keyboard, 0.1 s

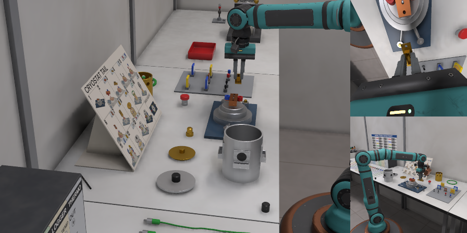R 243 698 1799, 1 100 0, -99 1 12, 12. Camera 827, 0 44 90, 100 -1 0

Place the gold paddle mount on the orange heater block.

> a6 r6 s22 e1 x12
